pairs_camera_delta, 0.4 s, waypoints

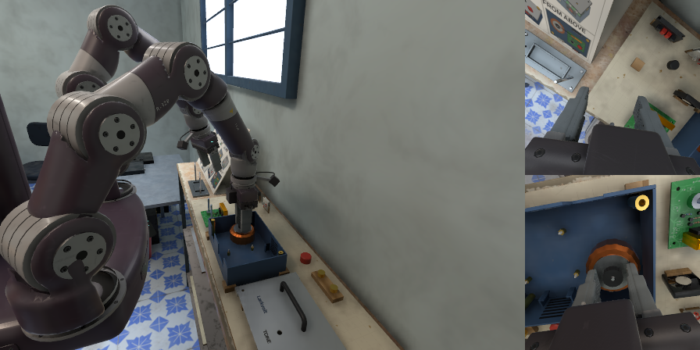R -57 141 757, -4 93 38, -40 -36 84, 37. L -184 -37 941, 16 80 58, 73 30 -62, 61. Base. Camera 1336, 5 -93 -38

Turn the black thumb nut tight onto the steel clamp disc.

R: position x=+0 y=+0 z=+0 rotation rx=+0.2 ry=-6.2 rz=-2.5 grip=-21 | L: position x=+0 y=+0 z=+0
